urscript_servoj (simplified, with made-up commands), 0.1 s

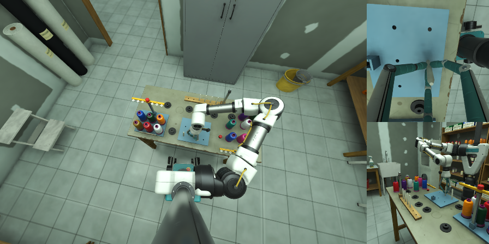R joints 106 36 -120 124 -89 66 122, 334 -75 55, -5 1 -100, -80 60 5, 7, tips 0 -8 199, 10 6 199, -8 6 199. Torso joints 338. Base. Camera 73 -5 1037, 36 2 -93, 3 -100 0
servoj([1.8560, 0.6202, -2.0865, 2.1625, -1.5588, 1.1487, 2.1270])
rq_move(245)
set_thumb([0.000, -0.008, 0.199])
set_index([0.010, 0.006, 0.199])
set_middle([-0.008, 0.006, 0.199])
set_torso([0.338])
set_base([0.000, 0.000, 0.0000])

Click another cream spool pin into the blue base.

servoj([1.8615, 0.6188, -2.0925, 2.1621, -1.5548, 1.1437, 2.1251])
rq_move(243)
set_thumb([0.000, -0.009, 0.199])
set_index([0.011, 0.007, 0.199])
set_middle([-0.009, 0.005, 0.199])
set_base([0.000, 0.000, 0.0001])
